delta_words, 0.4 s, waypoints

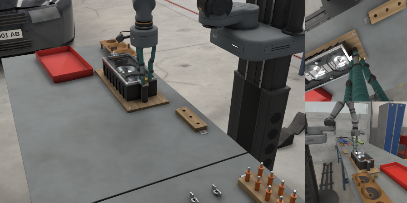R -34 551 1198, -1 100 0, 68 1 -74, 25. Base. Camera 667, 0 48 88, 100 0 0

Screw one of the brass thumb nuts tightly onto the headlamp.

R right 0 cw 7 close 9 B500500500
